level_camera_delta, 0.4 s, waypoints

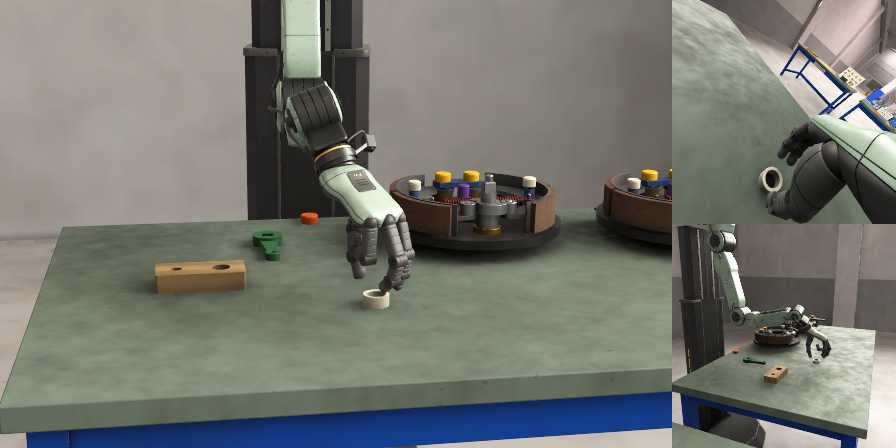R 60 480 1507, 0 100 0, 61 0 -79, 52, tips 19 21 148, 31 92 150, 8 92 149, -13 48 80. Base. Camera 1349, 0 26 97, 100 0 0

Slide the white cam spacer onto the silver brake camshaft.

R501528500500500500501t500500500i500500500m500500500r500500500 B500500500
